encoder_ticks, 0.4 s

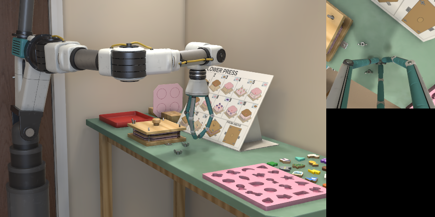R joints 100 77 -92 95 -89 91 -79, 502 -434 59, 0 0 -100, 12 -99 0, 10, tips 0 -11 199, 9 5 199, -11 7 199. Torso joints 258. Base. Camera -490 -1997 518, 47 86 -19, 88 -48 0
3185,2927,997,3130,1031,3079,1148,10,0,-11,199,9,5,199,-11,7,199,258,0,0,2048

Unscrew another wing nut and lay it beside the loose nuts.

3173,2925,933,3129,1016,3002,1155,0,0,-10,199,7,5,199,-9,5,199,258,0,0,2048
